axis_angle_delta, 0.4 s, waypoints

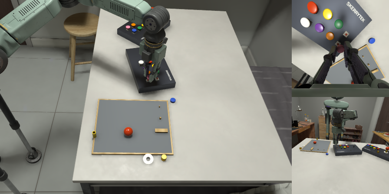R 796 3 83, 0 0 -100, 74 -67 0, 20. Camera 649 -707 789, 13 64 -76, 99 -11 7

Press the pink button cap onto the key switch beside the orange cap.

position: 0.0 0.9 -0.1; rotation: 0.93 0.12 -0.34 0.2; gripper: 1.0
